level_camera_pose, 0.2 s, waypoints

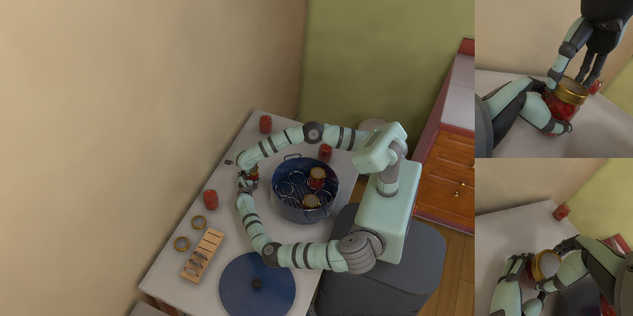R 2 1415 1147, 0 100 0, 40 0 92, 58, tips 12 4 105, 18 74 106, 3 74 105. L 6 1465 1147, 61 33 72, 76 0 -65, 59, tips 12 -5 104, 18 -76 105, 3 -78 105. Base. Camera 2345, -3 76 65, 100 4 0
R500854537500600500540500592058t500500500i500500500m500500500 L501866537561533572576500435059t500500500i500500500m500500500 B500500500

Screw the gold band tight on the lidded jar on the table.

R500854537500600500538500592044t501503500i500498500m500499500 L502866537561533572576500435045t503473497i500519499m500508499
